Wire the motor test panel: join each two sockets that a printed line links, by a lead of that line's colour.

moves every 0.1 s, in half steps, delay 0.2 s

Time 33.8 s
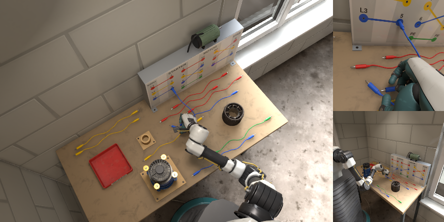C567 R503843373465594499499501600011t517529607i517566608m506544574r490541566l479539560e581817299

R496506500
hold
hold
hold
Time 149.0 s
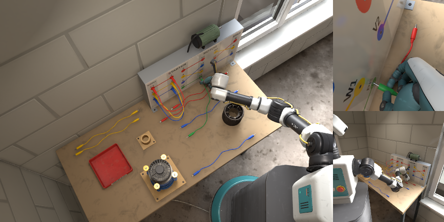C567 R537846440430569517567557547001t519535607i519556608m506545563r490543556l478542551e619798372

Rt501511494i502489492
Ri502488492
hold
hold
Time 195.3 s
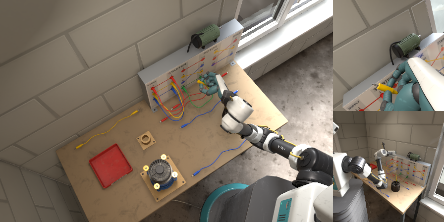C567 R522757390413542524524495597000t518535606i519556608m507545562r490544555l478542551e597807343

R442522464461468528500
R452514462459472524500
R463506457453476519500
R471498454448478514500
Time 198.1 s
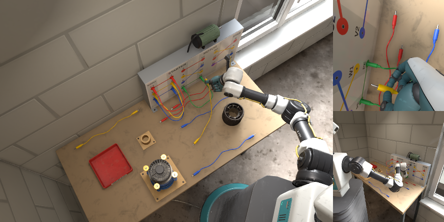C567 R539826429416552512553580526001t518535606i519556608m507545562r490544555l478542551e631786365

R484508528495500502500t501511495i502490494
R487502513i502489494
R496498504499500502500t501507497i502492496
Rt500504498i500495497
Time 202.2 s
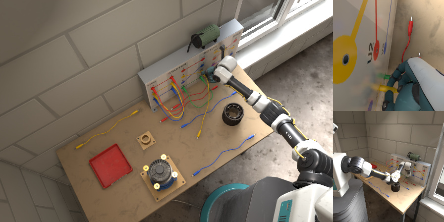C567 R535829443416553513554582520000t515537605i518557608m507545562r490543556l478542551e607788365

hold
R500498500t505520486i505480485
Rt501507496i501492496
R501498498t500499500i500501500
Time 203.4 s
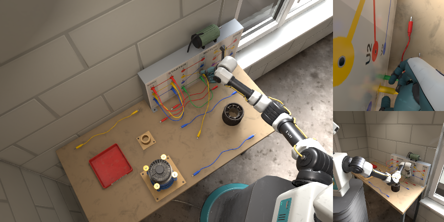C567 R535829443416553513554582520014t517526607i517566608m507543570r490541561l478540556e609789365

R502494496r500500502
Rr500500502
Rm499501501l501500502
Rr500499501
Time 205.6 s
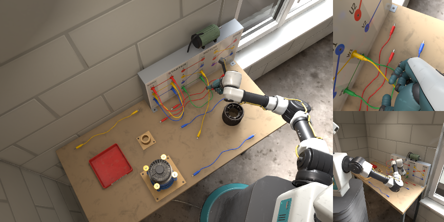C567 R541818416428570500560561551011t517529606i517566608m506544575r490540566l479540560e631787365

R469508446530454499500
R471510447530454499500
R471512447530452499500
R470520449530452499500
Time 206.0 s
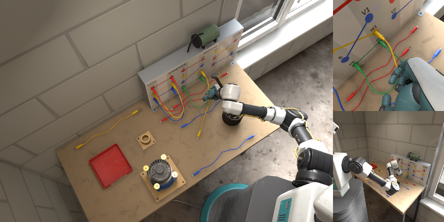C567 R535820404432572490538547579011t517529606i517566608m506544575r490540566l479540560e630796358

R465530449530454497500
R462540452530454497500
R459548453531454496500
R458554454530456495500
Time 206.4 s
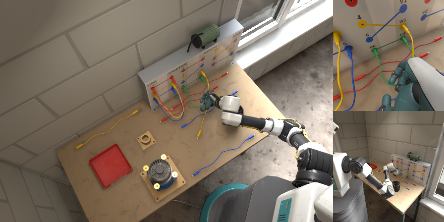C567 R529825393437576483509528595011t517529606i517566608m506544575r490540566l479540560e629806348

R460556460527462496500
R462554465522470496500
R466550474517480497500
R469546482510488498500
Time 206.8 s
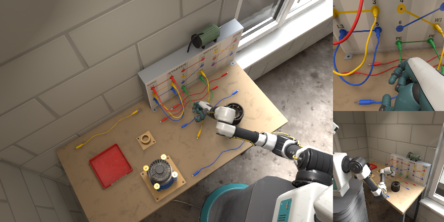C567 R521836384445582481479509597011t517529606i517566608m506544575r490540566l479540560e622815333

R477538488504494500500
R485524495503498499500
R493510496502500501500
hold
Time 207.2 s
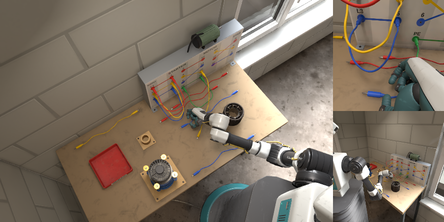C567 R514846381449584483469501595011t517529606i517566608m506544575r490540566l479540560e616819325

hold
R501498498
hold
R499498497
R494500495501500498500
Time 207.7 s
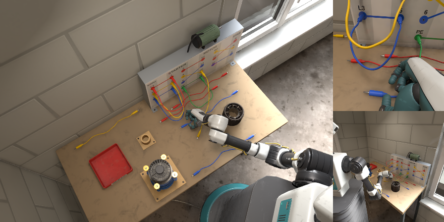C567 R513848380448584483469500595011t517529606i517566608m506544575r490540566l479540560e615819324

R490504493
R483512489501500498500
R479520489501500498500
R479522489
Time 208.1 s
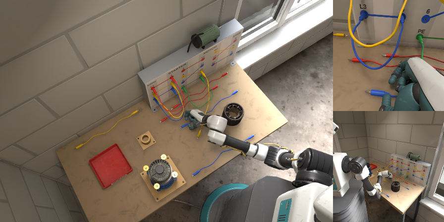C567 R512849380449584483469500595011t517529606i517566608m506544575r490540566l479540560e614819323

R485524490501500498500
R492518494
R497510496
R499504497l500499500
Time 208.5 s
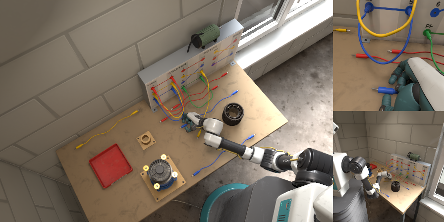C567 R508854378450585484469500595011t517529606i517566608m506544575r490540566l479540560e609820320

hold
R499504497i500499499
hold
hold
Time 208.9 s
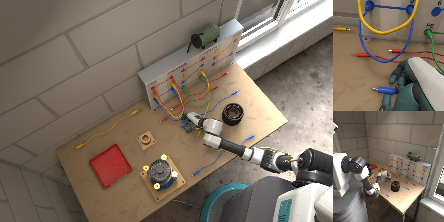C567 R508855378450585484469499595011t517529606i517566608m506544575r490540566l479539560e608820319

hold
Rt500505500i500495500
hold
Ri501495500
Ri501495500
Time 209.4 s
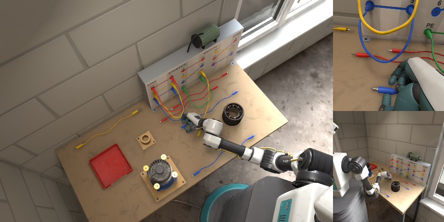C567 R508855378450585484469499595008t518531606i518563608m506543575r490540566l479539560e608820319

Ri501495500
Rt500496500i500495500
Rt500498500i500499500
Rt500504498i500496497m500500499r500500499l500501499
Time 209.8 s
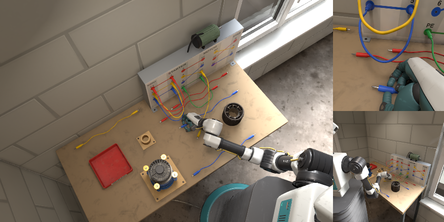C567 R508855378450585484469499595003t518533606i519558608m506544575r490540566l479539560e608820319

Rt501510496i502493495m500500497r500500497l501501498
Rt501512495i502490494l501501497
R498498495t501511495i502490495m500500497r500500497
R495490493t501511495m500500497r500500497l501500498
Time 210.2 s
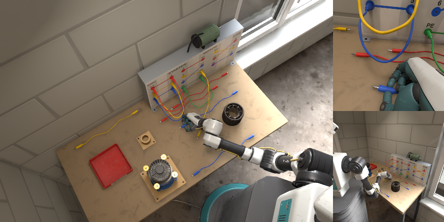C567 R508855378450585484469499595001t518534606i519556607m506544573r490540564l479540558e608820319

R488474485495502502500m500500497r500500497l500500498
R479456476488500505500t501510495i500491495m500500497r500500497l500500498
R468440461479500507500t501507496i499494497m500500497r500500497l500500498
R457430447466498510500t500506497i498495498m500500497r500501497l500501498
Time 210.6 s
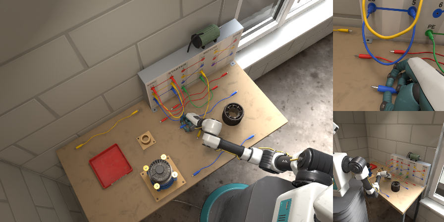C567 R507852376450585483470502595000t518534606i521556607m506544569r490540561l479540555e607820319

R449424436459498511500i499494497m500500497l500501498
R446424433453496512500t501507497i501493497m500500497r500501498l500501498
R441426435455496513500t501509496i502492496m500501498r500501498
R438426442460498513500t501510495i502490495m500501498l500501499
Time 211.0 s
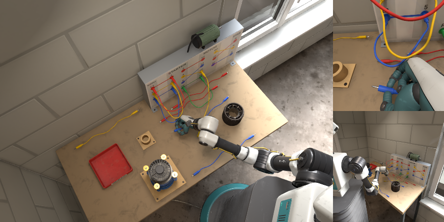C567 R498838365445574463468522592000t517534606i519556608m506544565r490541558l478541552e601819319

R431426450469500513500t501509496i501491496r500502499
R424424460476502512500t500506497i500494497
R422424468482502513500
R427424472484502514500
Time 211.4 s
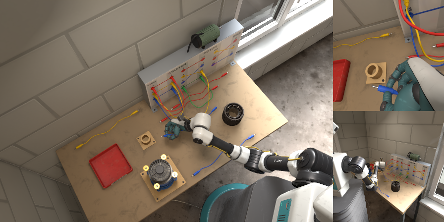C567 R484823353438556445464542583001t518534607i519555608m506545563r490542556l478542551e589815318

R445420475485502517500
R477414479485500517500
R513408487486500520500
R547402492486498520500
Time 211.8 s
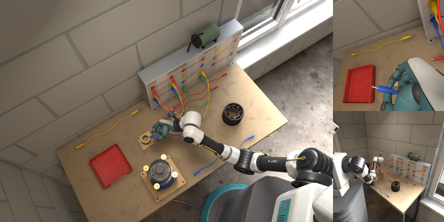C567 R470807348433543440460548578001t517534607i519555608m506545563r490543556l478542551e576809317

R569402492487498521500t501507497
R577402489488496519500t501508496i501493496
R578404483489498517500t501509495i502492495
R578406479489498512500t501511495i502491495
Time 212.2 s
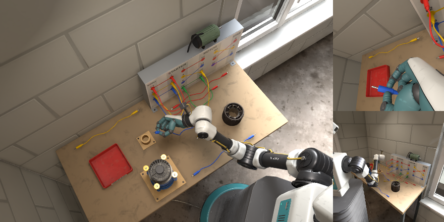C567 R480787346428527436453549574001t517534607i519555608m506545563r490543556l478542551e581810322

R576424487489502508500t501512494i502490494
R570452504488506501500t502513493i502489493
R563490527484514492500
R556528548482520482500
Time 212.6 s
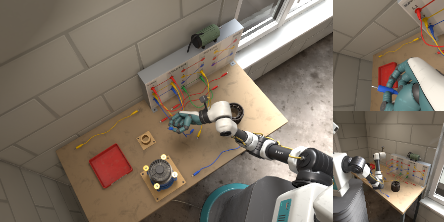C567 R495770344426517435450551570000t517534607i519555608m506545563r490543556l478542551e593810334

R550558565481526475500t501509496i502492496
R545572574480528472500t500506497i501495497
R543576580479530470500
R541576579479530470500
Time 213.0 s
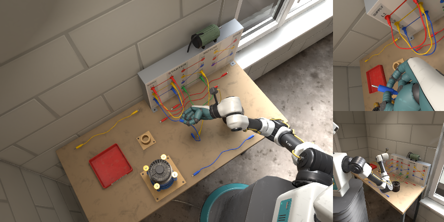C567 R506778355419520445469565569001t518534607i519555608m506545563r490543556l478542551e613804351

R537576581480534472500i501494497
R532578583482536473500
R522578585483538476500
R512576587484542478500
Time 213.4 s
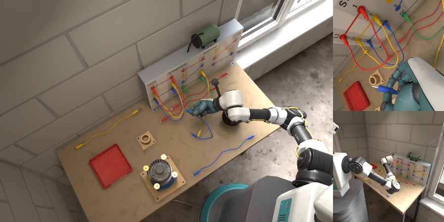C567 R514794373413530460499578562001t518534607i519556608m506545562r490543556l478542551e629793361

R506578590483546480500t501507496i502493496
R504576589485546481500t501508496i502492496
R503576591487544482500t501510495i502491495
R502570586488542483500t501511494i501490494
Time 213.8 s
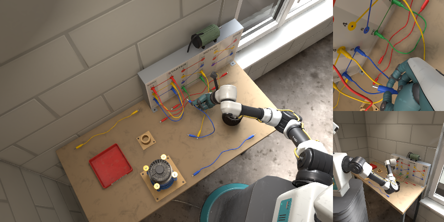C567 R517811393410540483527583548001t518534607i519555608m506545563r490543556l478542551e625797358

R496562579489538486500t501512494i500489494
R487548570492528489500t501513493i500488493
R481534560496518494500t502513493
R478518545500510496500
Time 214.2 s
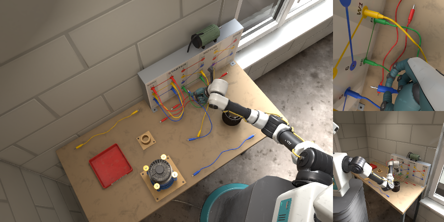C567 R517826411413549503547583530000t517534607i522555608m506545563r490543556l478542551e611801354

R481508533
R486502520503502499500
R493498510t501511494i501490494
R496496503t501507496i500493496
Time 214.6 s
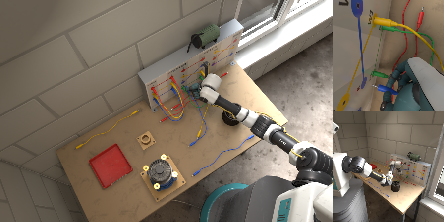C567 R513831421414551508551582526000t518535607i519555608m506545563r490543556l478542551e598799353

Rt501506497i501495497
hold
hold
hold
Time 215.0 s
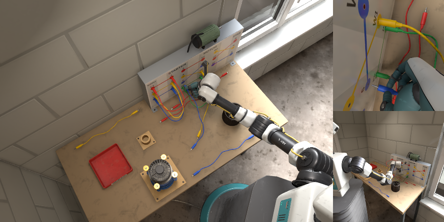C567 R512831422414551509551582527001t518534607i519555608m506545563r490543556l478542551e596798353

R501492498500502500500
R500490500500504500500
R499490502
R498494504
R497496505
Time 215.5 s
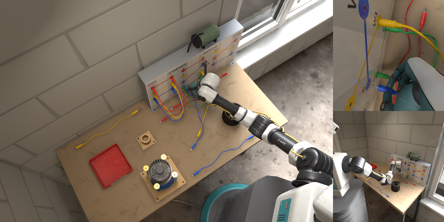C567 R512830422415551510552582526001t518534607i519555608m506545563r490543556l478542551e596798353

R496496507
R497494505
R501492503
R504492502
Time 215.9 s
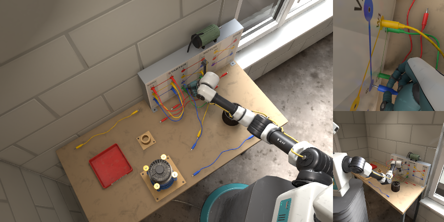C567 R511830424415551510552582526001t518534607i519555608m506545562r490543556l478542551e594797353

R505492503i501494496
Rt501508497i501492496
Rt501509496i502491495
Rt502510495i502490494
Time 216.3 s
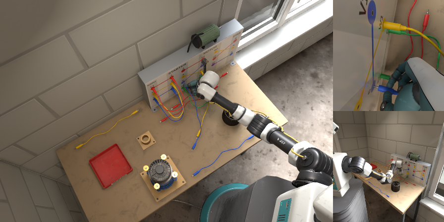C567 R511829425415551510552582526001t518535607i519556608m506545562r490543556l478542551e594796354

Rt502511494i502489493
Rt502512494i503488493
Rt501513493
Rt502512494i500489493
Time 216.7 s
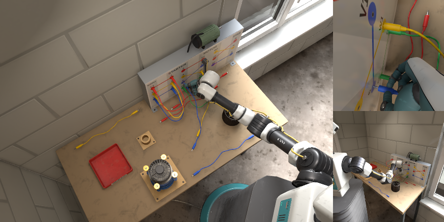C567 R511829425415551510552582526001t518535607i520556608m506545563r490543556l478542551e594796354

Rt502508496i502492495
R501496498t502509496i502491495
R499496502500502500500t502513493i503487492m500500501
R497496505t503515492i503486491
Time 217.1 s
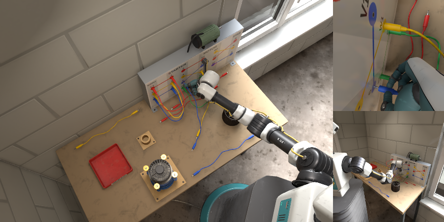C567 R511829425415551510552582526000t517535607i519556608m506545562r490543556l478542551e594796354

R494496508t504518489i504483488
R492496512t504521487i505481486
R490494515t504523485i505478483m500500499
R492494516t505525483i506476481
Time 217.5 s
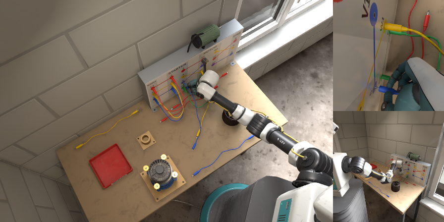C567 R511829426415551511552582525000t516535606i518556609m506545563r490543556l478542551e592796354

R491492518t507527481i507474478
R492492516t507527481i507474477
R490492515
R496496509t507527480i507473477
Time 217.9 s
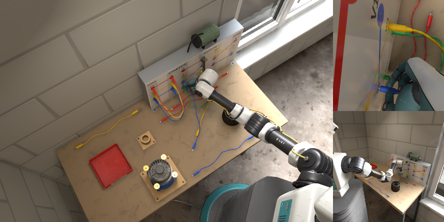C567 R510829427415551510552582525000t514536605i518556609m506545562r490543556l478542551e590794354

R499496502
R501498498
hold
R501498498
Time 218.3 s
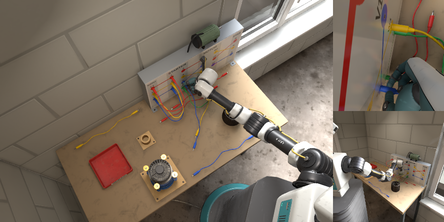C567 R509829428415551511552582525000t514536606i518556609m506545562r490543556l478542551e589794354

hold
hold
Rt505519488i505480486
R503498499t501505498i501495498
Rt500499500i500501500
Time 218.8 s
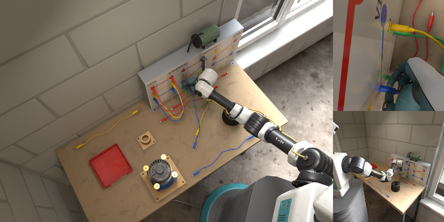C567 R509829428415551511552582525000t514536606i518556609m506545562r490543556l478542551e590794354

R501498498t500496500i500504500
Rt500494500i499508499m500500501r500500501l500500501
Rt502490501i499510499m500499506r500498504l501498503
R502496496t502493500i499506499m500500507r500499503l501497504
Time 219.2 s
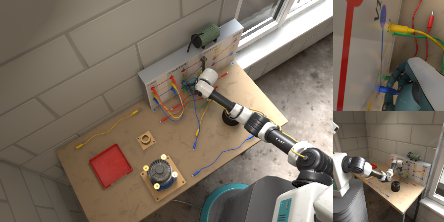C567 R510829428415551511552582525004t514533606i518559609m506545562r490543556l478542551e590794354

Rt502499500m500500506r500498506l500499504
Ri500499500m500500506l500500503
R503496495t501503500r499500504l500500503
R503496495m500500503r500500502
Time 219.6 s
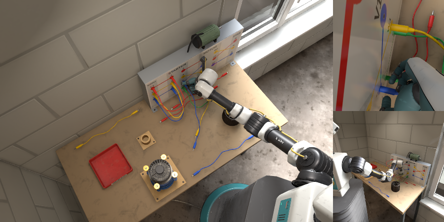C567 R510829428415551511552582525014t516526606i517566608m506544570r490541562l478540556e590794354

R503496495r500500502l500500502
Rm500500501r500500502
Rl501500501
Rr500500501
hold
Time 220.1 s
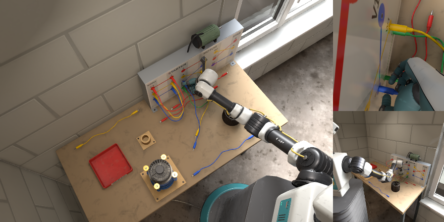C567 R510830427415551511552581525011t517529606i517566608m506544574r490540566l478540559e591795354

R506494496
R511492492
R522486487
R533482479
R546476471
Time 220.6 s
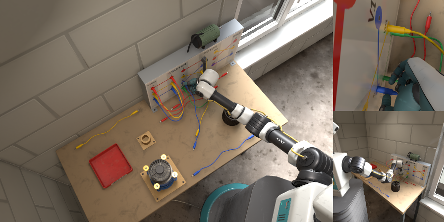C567 R511829427415551511552581525011t517529606i517566608m506543574r490540566l479540559e592795354

R552470463501496498500
R553462453503490495500
R549454442505482494500
R540452430508472493500
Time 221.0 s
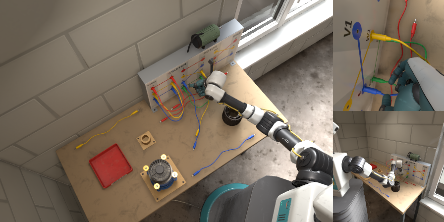C567 R520824421415552510553581527011t517529606i517566608m506543574r490540566l479540559e605798356

R528456422510464494500
R514464415512456495500
R500470411513450497500
R489476410513446497500
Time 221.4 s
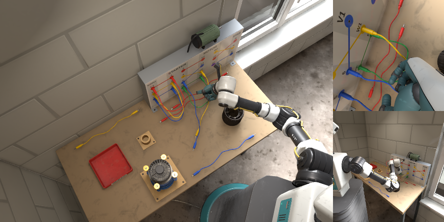C567 R528816406417556497549576542011t517529606i517566608m506543574r490540566l479540559e622794361

R486478408513444497500
R485480414512448499500
R485482423511452501500
R489486443509464500500
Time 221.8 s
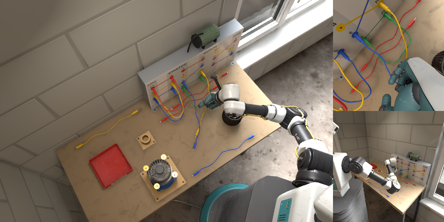C567 R527812387424559472531570564011t517529606i517566608m506543574r490540566l479540559e629792361

R491490460506476501500
R494494477502486501500
hold
hold
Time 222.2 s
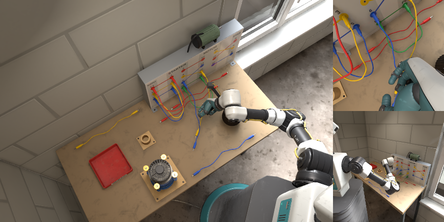C567 R525810376432560459514567573011t517529606i517566608m506543574r490540566l479540559e628795359

hold
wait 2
R496498498
hold
hold
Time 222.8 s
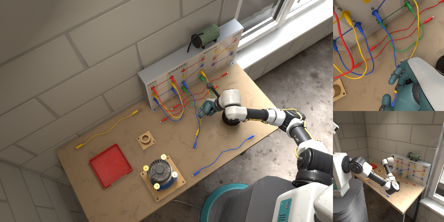C567 R525810376432560457513567573011t517529606i517566608m506543574r490540566l479540559e628795359

hold
B499499500
B495494500
B490486500
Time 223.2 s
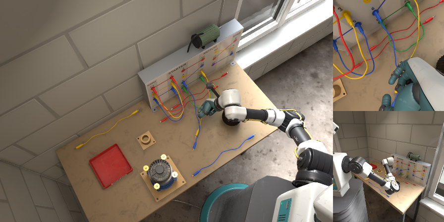C567 R525810376432560458514567573011t517529606i517566608m506543574r490540566l479540559e627796359

B486480500
B484478500
B486482500
B493490500
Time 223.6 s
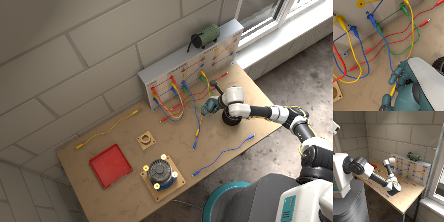C567 R531810380432560458514567573011t517529606i517566608m506543574r490540566l479540559e633795363

hold
hold
hold
hold
